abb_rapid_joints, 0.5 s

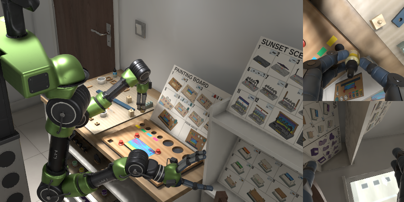R joints 47 -20 141 1 -58 -1, 397 -549 1040, 68 -69 24, -17 17 97, 126, tips 0 -75 146, 12 74 147, -12 74 147. L joints -22 31 96 -34 -104 -134, 615 68 922, -3 -3 -100, 76 64 -4, 16, tips 0 17 145, 12 -16 147, -12 -16 146. Torso joints 531. Base. Camera -434 -1250 1952, 55 66 -51, 77 -64 1
T_ROB_R: MoveAbsJ [46.5,-19.6,141.3,0.9,-57.6,-0.7], vmax, fine, tool0;
T_ROB_R: g_MoveTo 126.1;
T_ROB_R: Set_thumb [0.0,-74.9,145.6];
T_ROB_R: Set_index [11.5,73.7,146.7];
T_ROB_R: Set_middle [-11.5,73.7,146.7];
T_ROB_L: MoveAbsJ [-21.5,31.3,95.9,-33.6,-104.2,-133.5], vmax, fine, tool0;
T_ROB_L: g_MoveTo 15.7;
T_ROB_L: Set_thumb [0.0,17.1,144.9];
T_ROB_L: Set_index [11.5,-15.8,146.6];
T_ROB_L: Set_middle [-11.5,-15.7,146.2];
Set_torso [530.9];
Set_base [0.0,0.0,0.0];

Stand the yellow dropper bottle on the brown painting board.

T_ROB_R: Set_thumb [0.0,-74.8,145.6];
T_ROB_R: Set_index [11.5,73.6,146.8];
T_ROB_R: Set_middle [-11.5,73.6,146.8];
T_ROB_L: MoveAbsJ [-25.1,26.6,96.4,-32.6,-100.8,-131.9], vmax, fine, tool0;
T_ROB_L: g_MoveTo 1.2;
T_ROB_L: Set_thumb [0.0,7.2,141.1];
T_ROB_L: Set_index [11.5,-6.2,142.9];
T_ROB_L: Set_middle [-11.5,-8.2,143.6];
Set_base [0.0,-0.1,0.0];
